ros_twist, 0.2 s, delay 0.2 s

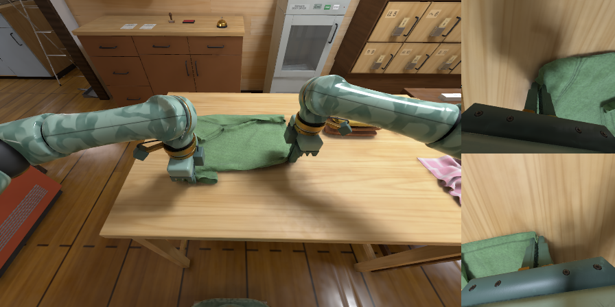R 534 -188 14, 1 2 -100, -100 -4 -1, 4. L 462 107 14, 1 -1 -100, 100 0 1, 5. Base. Head 0 50. Camera 212 0 416, 64 0 -77, 0 -100 0

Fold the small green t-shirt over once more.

right_twist: {linear: {x: 0.006, y: -0.003, z: 0.020}, angular: {x: 0.00, y: 0.04, z: 0.00}}
right_gripper: {position: 0.006}
left_twist: {linear: {x: 0.012, y: 0.003, z: 0.052}, angular: {x: 0.00, y: 0.00, z: 0.00}}
left_gripper: {position: 0.007}
cmd_vel: {linear: {x: 0.000, y: 0.000}, angular: {z: 0.00}}
head: {pan: 0.00, tilt: 0.00}
